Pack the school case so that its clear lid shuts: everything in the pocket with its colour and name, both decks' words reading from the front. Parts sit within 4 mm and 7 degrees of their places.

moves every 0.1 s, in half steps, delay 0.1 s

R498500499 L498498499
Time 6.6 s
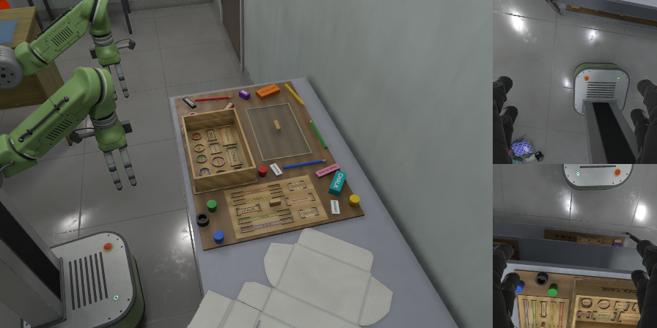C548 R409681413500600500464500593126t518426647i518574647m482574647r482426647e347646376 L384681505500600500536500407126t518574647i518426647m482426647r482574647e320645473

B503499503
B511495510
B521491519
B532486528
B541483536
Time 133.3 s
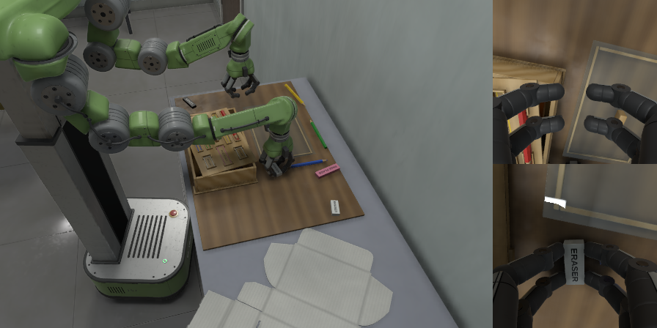C548 R518730452500600500590500543017t518483646i518516646m482516646r482484646e443670436 L488704520500600500592500540019t519518631i518482631m482482630r482518631e415667522

R478420501500504500500
R460412506500506500500
R437424509500506500500
R413446512500506502500
R403470511500506502500
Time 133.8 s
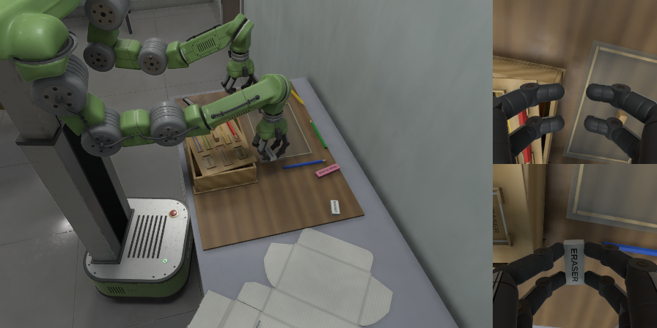C548 R508710454501600500592499539017t518483646i518516646m482516646r482484646e432667436 L488704520500600500592500540019t519518631i518482631m482482630r482518631e415667522

R407488511
R426498508e443498494
R450500507e461488495 Le502500500
R472500504e480490499 Le502504500
L498502500
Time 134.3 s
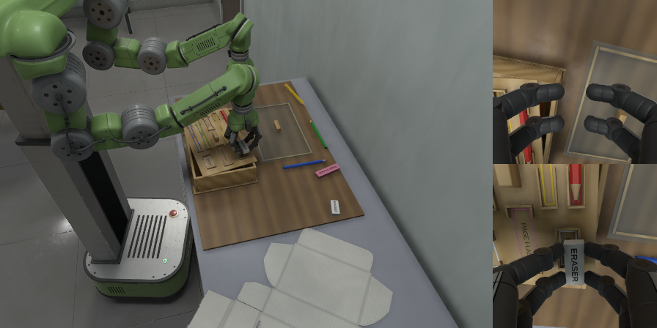C548 R489707456501600500593499537016t518483646i518516646m482516646r482484646e418667434 L488704520500600500592500540019t519518631i518482631m482482630r482518631e415667522

R496500501
hold
hold
hold
R496506499
R496514499498500500500
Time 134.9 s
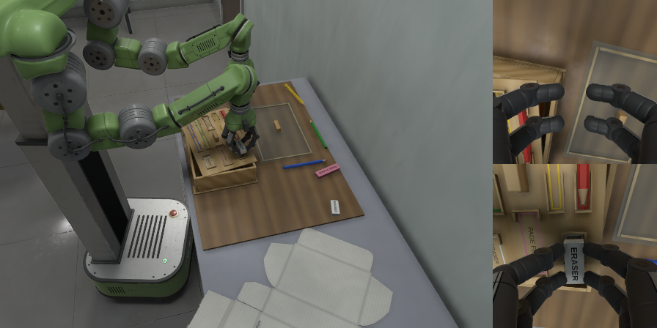C548 R488707457500600500593500537016t518483646i518516646m482516646r482484646e418667434 L488704520500600500592500540019t519518631i518482631m482482630r482518631e415667522

R496518499
R498518498
R498514500
R498508500
R498502500
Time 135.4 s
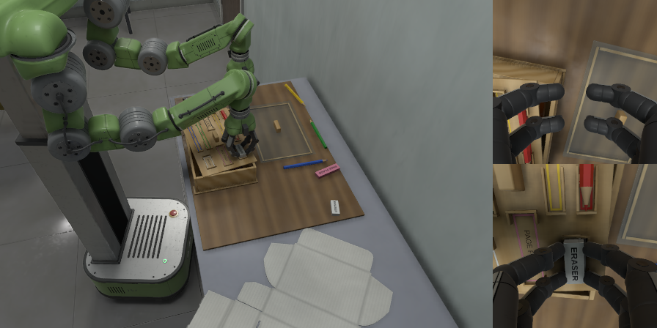C548 R488712456500600499593501537016t518483646i518516646m482516646r482484646e417670434 L488704520500600500592500540019t519518631i518482631m482482630r482518631e415667522

R498502498
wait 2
Rt500506498i500491497m500490497r500512496 Lt500502500i500499500m500499500r500502500
Rt500502499i500497499m500496499r500504499
Rt500499500i500501500m500501500r500499500 Lr500501500
Rt500499500i500501500r500499500 Li500499500
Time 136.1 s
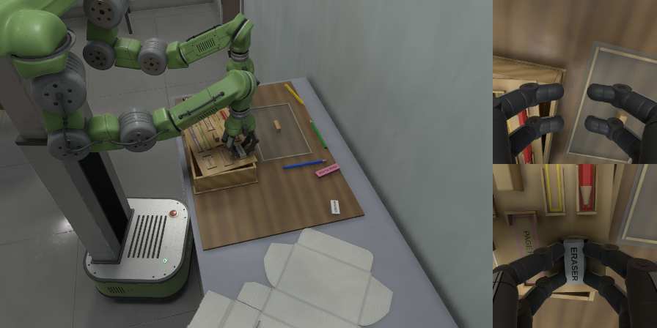C548 R488712456500600499593500537017t518483646i518516646m482516646r482483647e417670434 L488705520500600500592500540021t519519631i518482631m482481630r482519631e415667522

Rt500499500i500502500m500502500r500499500
Rt500498499i500503500m500503500r500498499
Rt500496499i500505500m500505500r500497499
Rt500497500i500505501m500505501
Rt500499500m500505501r500498500
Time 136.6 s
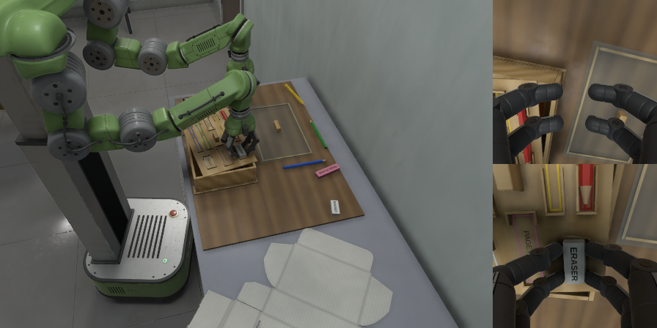C548 R488712456500600499593500537023t518479645i518519645m482518645r482480646e417670434 L488704520500600500592500540023t519520631i518481631m482481630r482519631e415667522

Ri500501500m500505501
Rt500501500m500503501 L498498498500496500500
R498490500m500501500r500499500 L498498500500472500500
R496480501r500498500 L496498501500448500500
R492468499t500499501i500501501 L496498501500428500500
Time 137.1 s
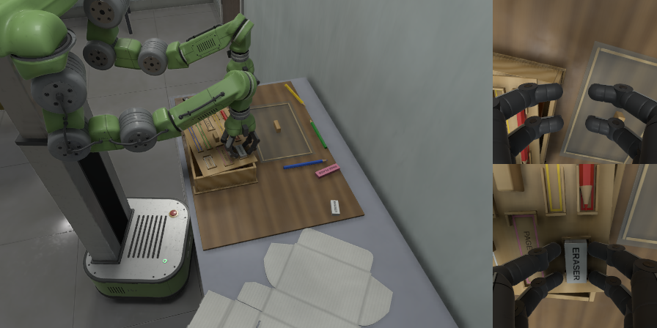C548 R488711456500600499593501537027t518478646i518521646m482523646r482478646e417669434 L488704520500600500585500552023t519520631i518481631m482481630r482519631e415668522

R486460498t500498501i500502501 L498498500500420500500
R471468496 L498498500500422500500
R461482493 L496500499502434500500
R465492495e475510493 L496498499500460500500
R475496495
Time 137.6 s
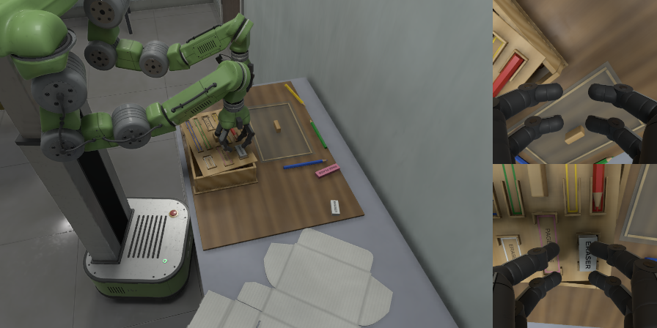C548 R482704456500600499593500537030t518477647i518523646m482523646r482476646e412667433 L487705520500600500536500593023t519520631i518481631m482481630r482519631e415670522

R488500498 L500498500500498500500
hold
hold
R498500500502500500500
hold
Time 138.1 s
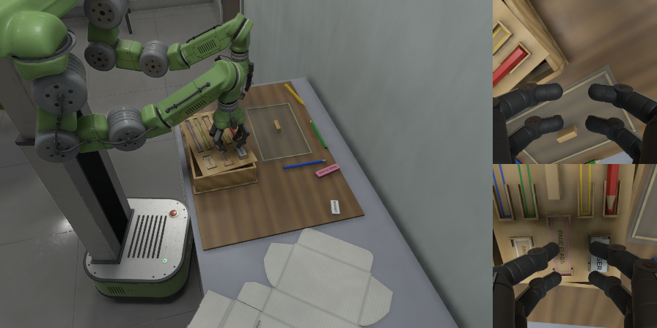C548 R480704455500600499593500537030t518477647i518523646m482523646r482476646e411667432 L488704520500600500533500594023t519520631i518481631m482481630r482519631e416669522

R496498499500500500500
R498498498
hold
B500500499
B501498491
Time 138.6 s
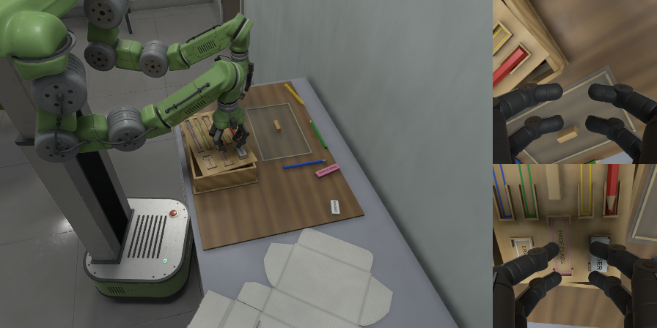C548 R480704455500600500593500537030t518477647i518523646m482523646r482476646e411667432 L487704520500600500533500594023t519520631i518481631m482481630r482519631e416669522

B502495477
B503492460
B505489447
B506487437
B506486432
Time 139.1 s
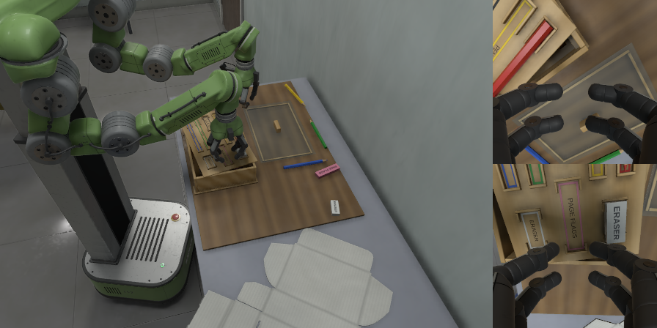C548 R478704437500600500597500525030t518477647i518523646m482523646r482476646e405667421 L494704500500600500545500589023t519520631i518481631m482481630r482519631e425669509

B505486432
B505487438
B504489447
B503492459
B502495475
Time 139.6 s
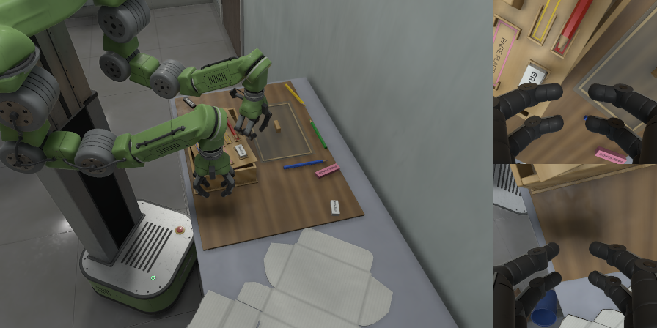C548 R469704407500600500600500503030t518477647i518523646m482523646r482476646e397667409 L499704465500600500563500578023t519520631i518481631m482481630r482519631e432669491

B501498489
B502498488
B504496474
B507494457
B509492444
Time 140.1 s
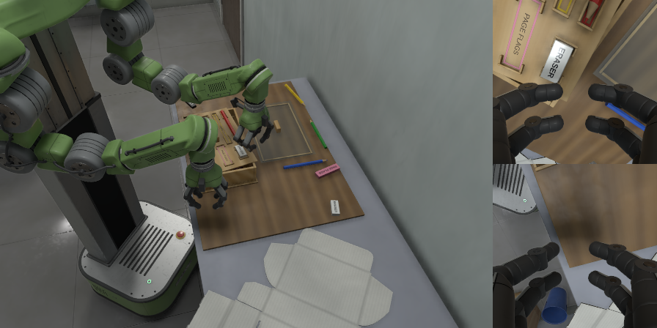C548 R464704396500600499600500494030t518477647i518523646m482523646r482476646e391667403 L499704451500600500570501571023t519520631i518481631m482481630r482519631e436669480

B510490435
B510488432
B510489433
B509490438
B508492448
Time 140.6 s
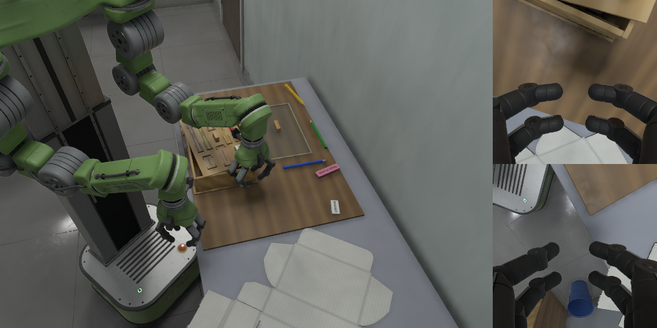C548 R449704369500600500596500472030t518477647i518523646m482523646r482476646e381667394 L495705415500600500584500554023t519520631i518481631m482481630r482519631e440669461

B506494462
B503497478
hold
hold
hold
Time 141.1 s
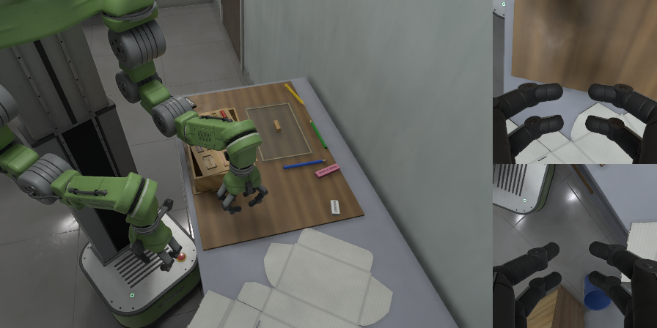C548 R438704356500600500592500460030t518477647i518523646m482523646r482476646e373667389 L490704396500600501590500543023t519520631i518481631m482481630r482519631e440669449

hold
L498500499
hold
hold
hold
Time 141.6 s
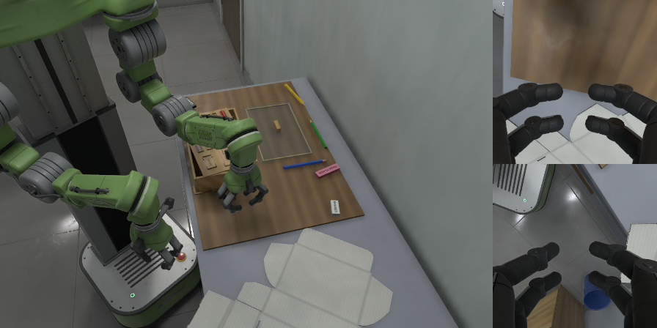C548 R439704357500600500592500461030t518477647i518523646m482523646r482476646e374667389 L490704397500600500590500543023t519520631i518481631m482481630r482519631e440670449

hold
E505500
E523501
E552503
E584504
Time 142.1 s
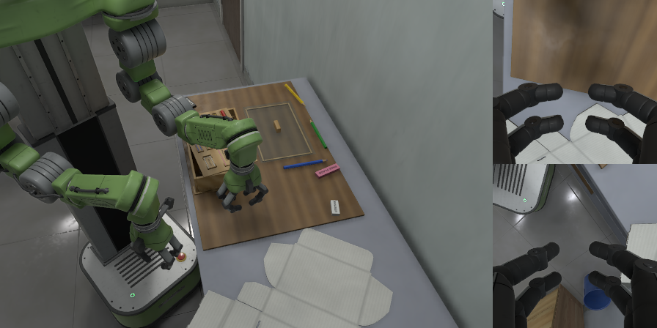C548 R439704357500600500592500461030t518477647i518523646m482523646r482476646e374667389 L490704397500600500590500543023t519520631i518481631m482481630r482519631e440670449

E614506
E637507
E652507
E657508
E651507
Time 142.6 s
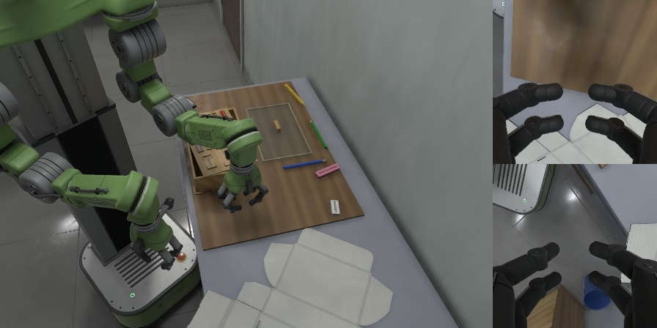C548 R439704357500600500592500461030t518477647i518523646m482523646r482476646e374667389 L490704397500600500590500543023t519520631i518481631m482481630r482519631e440670449

E635507
E610505
E578504
hold
hold
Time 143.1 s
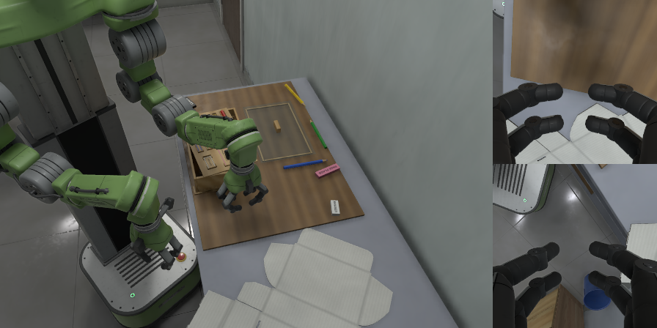C548 R439704357500600500592500461030t518477647i518523646m482523646r482476646e374667389 L490704397500600500590500543023t519520631i518481631m482481630r482519631e440670449

hold
hold
hold
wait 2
L506498510
L519498520
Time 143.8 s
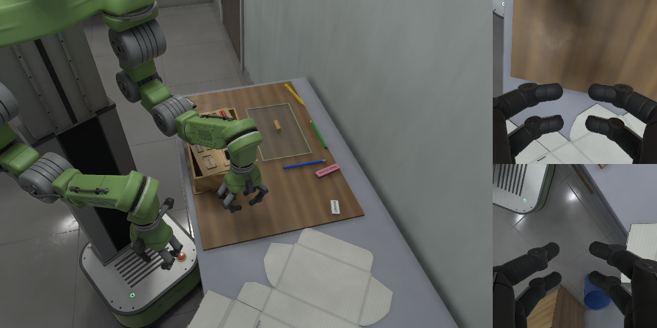C548 R439704357500600500592500461030t518477647i518523646m482523646r482476646e374667389 L490704397500600500590500543023t519520631i518481631m482481630r482519631e440670449

L536498540
L551498559
L561500575501500498500
L565498586
L561498593502500496500
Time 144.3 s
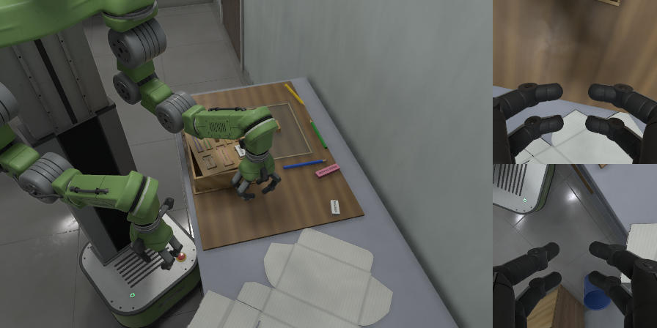C548 R439704357500600500592500461030t518477647i518523646m482523646r482476646e374667389 L503705412500600500590500543023t519520631i518481631m482481630r482519631e444669454

L556498595
L551498599502500496500
L547498604
L540498604502500496500
L534498606
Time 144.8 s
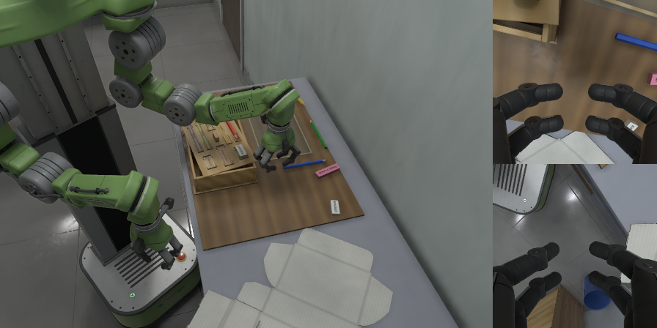C548 R439704357500600500592500461030t518477647i518523646m482523646r482476646e374667389 L517704435501600500590499543023t519520631i518481631m482481630r482519631e447668460

L527498607504500497500
L524498610504500496500
L522498609
L521498611502500496500
L519498610502500496500
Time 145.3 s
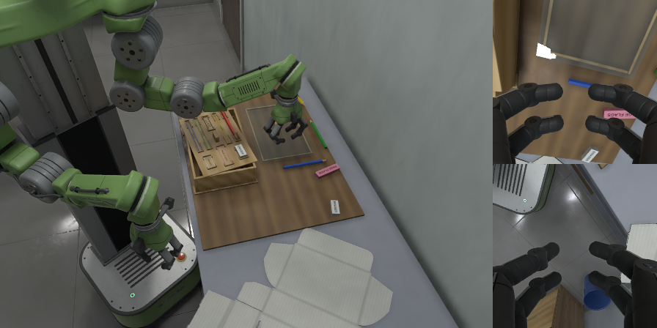C548 R439704357500600500592500461030t518477647i518523646m482523646r482476646e374667389 L525704465504600502590496543023t519520631i518481631m482481630r482519631e450667468

L519498610
L520498608504500497500
L520498608504500496500
L519498610
L519500610502500496500
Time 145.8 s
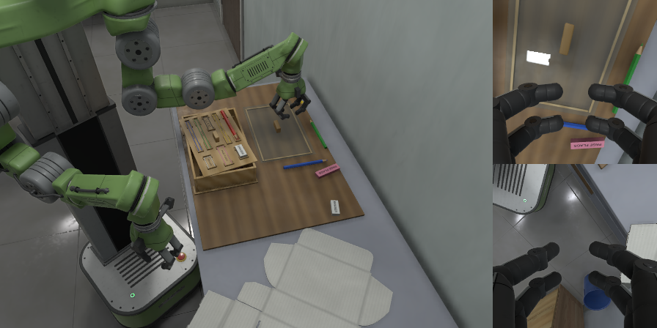C548 R439704357500600500592500461030t518477647i518523646m482523646r482476646e374667389 L532705498506600503590493543023t519520631i518481631m482481630r482519631e458666479

L520502608503500495500
L522504609
L520508608
L520512608502500496500
L520520608503500495500
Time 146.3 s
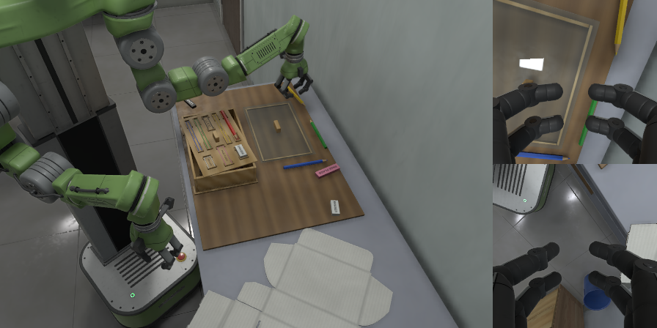C548 R439704357500600500592500461030t518477647i518523646m482523646r482476646e374667389 L538707528508600503590492543023t519520631i518481631m482481630r482519631e467663494

L519526605
L518538598
L517548591504498497500
L515560570
L511564546503500495500
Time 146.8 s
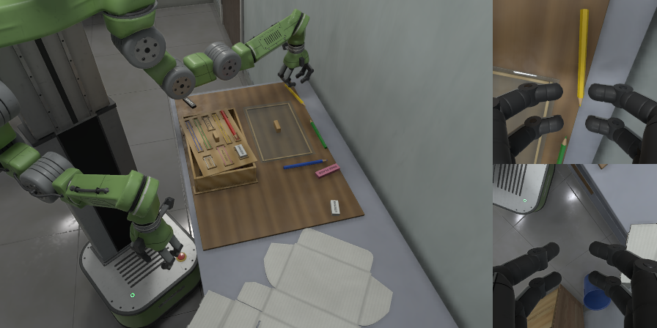C548 R439704357500600500592500461030t518477647i518523646m482523646r482476646e374667389 L543717555509600504590490543023t519520631i518481631m482481630r482519631e475660508

L505554522
L501536507
L498516499
hold
hold
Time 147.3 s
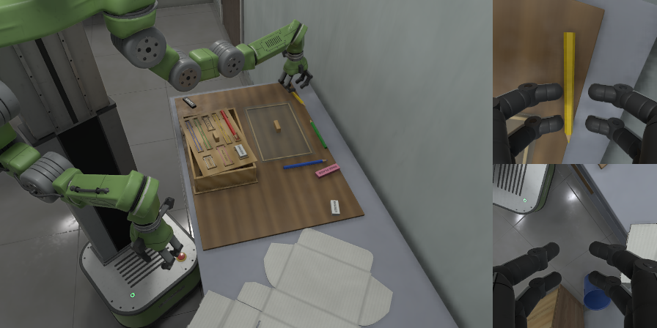C548 R439704357500600500592500461030t518477647i518523646m482523646r482476646e374667389 L544728560511599505590488543023t519520631i518481631m482481630r482519631e475663510

hold
hold
L496510498
L495524497
L495532497
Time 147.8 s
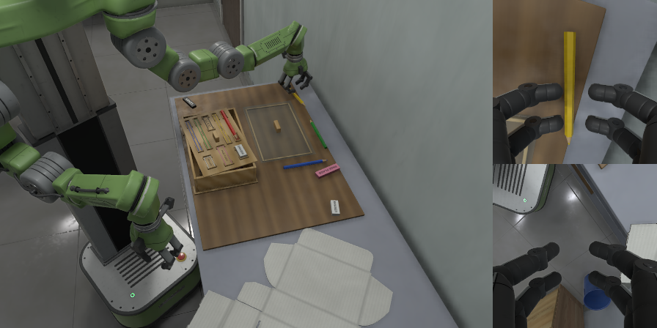C548 R439704357500600500592500461030t518477647i518523646m482523646r482476646e374667389 L544729559511599505590488543023t519520631i518481631m482481630r482519631e475663510

L496532498
L496524498
L496516498
hold
hold
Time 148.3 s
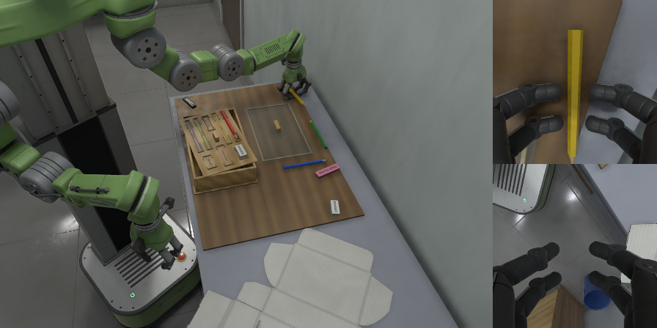C548 R439704357500600500592500461030t518477647i518523646m482523646r482476646e374667389 L544736559511599505590488543023t519520631i518481630m482481630r482519631e475666510

hold
Lt500497500i500503500m500503500r500497500
Lt500495500i500505500m500505500r500495500
Lt500495500r500495500
Lt500496500i500505500m500505500r500495500
Lt500497500i500505500m500505500r500495500
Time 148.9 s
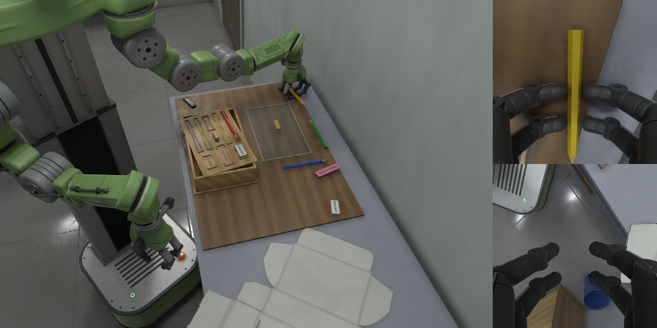C548 R439704357500600500592500461030t518477647i518523646m482523646r482476646e374667389 L544736559511599505590488543013t519514631i518486631m482486630r482514631e475666510

Lt500497500i500505500m500505500r500495500
Lt500497500i500505500m500505500r500495500
Lt500496500i500501500m500499500r500500499
Lt500500499i500503498m500503498r500496498
Lt499498497i500506496m500506496r500493495
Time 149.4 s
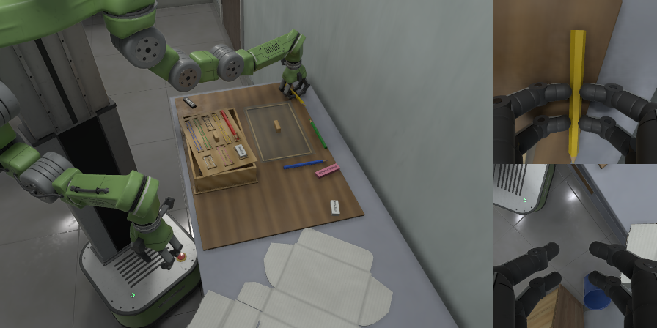C548 R439704357500600500592500461030t518477647i518523646m482523646r482476646e374667389 L544736559511599505590488543006t519511631i518489631m482488631r482511631e475666510

Lr500494497
L497492501i500505498
L497484501r500493496
L498472499t501497498i500506497m500507497r500492496
L496468498t501496498
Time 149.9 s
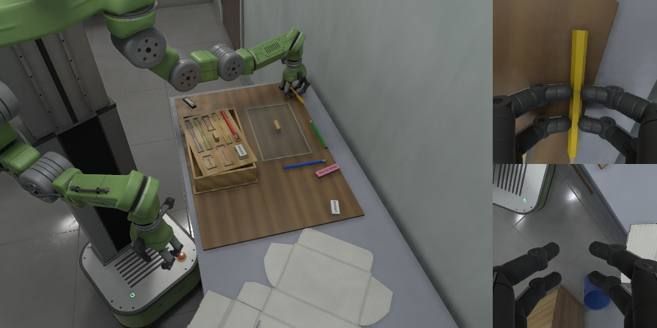C548 R439704357500600500592500461030t518477647i518523646m482523646r482476646e374667389 L544733559511599505590488543006t518512630i518490630m482489630r482511631e475665510

L498470499i500507496m500508496r500491495
L497476501
hold
hold
hold
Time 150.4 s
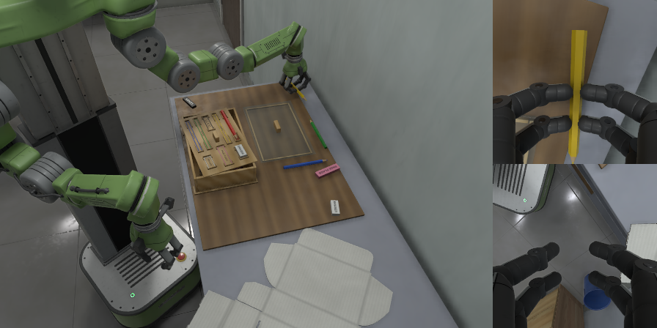C548 R439704357500600500592500461030t518477647i518523646m482523646r482476646e374667389 L544729559511599505590488543006t519512630i518490630m482490630r482511631e475664510

hold
L496486498
L496474496
L488458488
L477450475
L463450453
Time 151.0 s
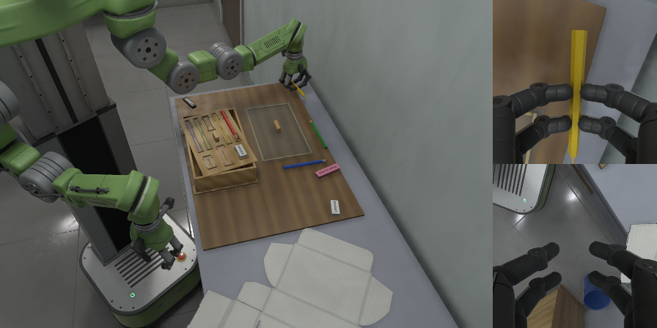C548 R439704357500600500592500461030t518477647i518523646m482523646r482476646e374667389 L543723557512599505589487543006t519512630i518490630m482490630r482511631e472664507

L448458434499502502500
L438468422
L435476419498502504500
L434484416
L434488416498502504500
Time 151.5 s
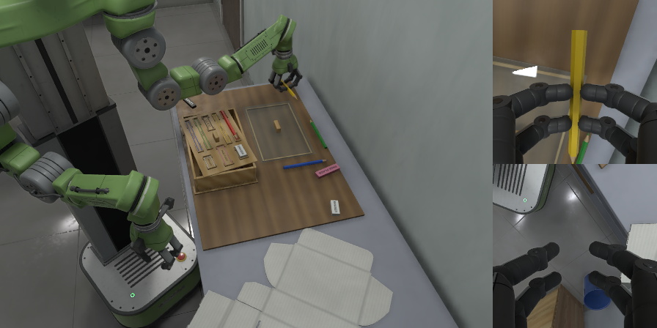C548 R439704357500600500592500461030t518477647i518523646m482523646r482476646e374667389 L530714541511599505590487542006t519512630i518490630m482490630r482511631e461670496

L434492416
L434494416498502504500
L434496416498504504500
L433498418
L430500421496502503500
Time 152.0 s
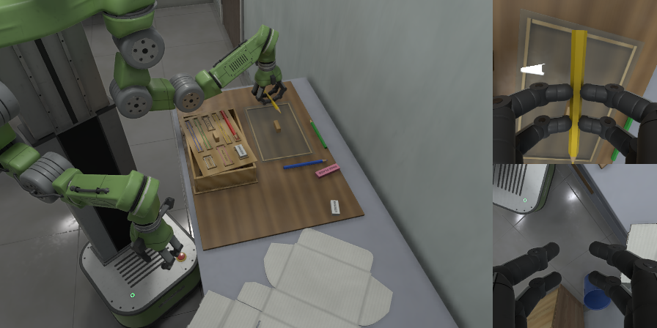C548 R439704357500600500592500461030t518477647i518523646m482523646r482476646e374667389 L513712518510599505591488540006t519512630i518490630m482490630r482511631e443675481

L426500423496502503500
L417500432498502504500e421510461
L411500440498502504500
L405500449
L403500457498502504500
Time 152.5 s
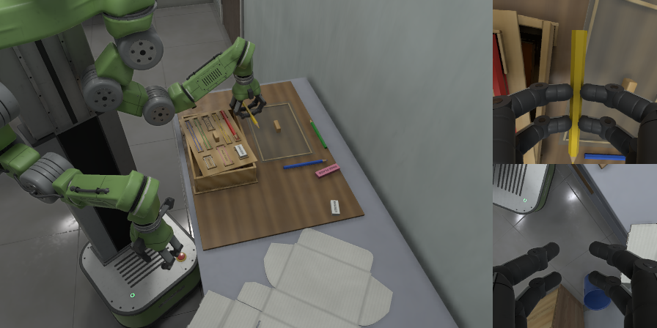C548 R439704357500600500592500461030t518477647i518523646m482523646r482476646e374667389 L491712498510599504592489538006t519512630i518490630m482490630r482511631e416678467

L411502463
L426502470
L446502478
L466502488
L483502494
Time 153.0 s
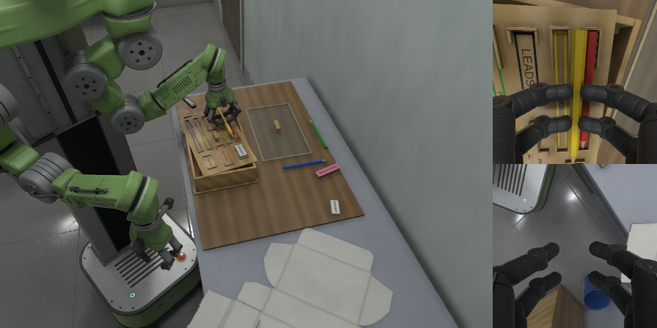C548 R439704357500600500592500461030t518477647i518523646m482523646r482476646e374667389 L473711490509600504592490538006t519512630i518490630m482490630r482511631e401679461

L494500499
hold
hold
hold
hold
L496508500498500499500
